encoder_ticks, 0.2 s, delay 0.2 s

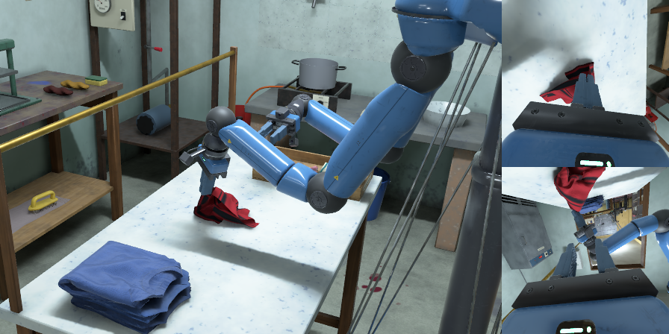R joints 18 11 96 80 -101 -75, 515 -130 191, 17 96 -21, -98 17 0, 36. L joints -9 21 96 7 -101 -117, 594 112 104, 25 -15 -96, 76 -58 29, 2. Torso joints 670. Base. Camera -20 1340 759, 34 -86 -39, -92 -39 5
2253,2168,3140,2961,898,1194,36,1951,2284,3140,2124,901,721,2,670,0,0,2048

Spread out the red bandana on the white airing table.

2252,2168,3140,2961,898,1194,36,1973,2230,3273,2194,943,658,0,670,0,0,2048
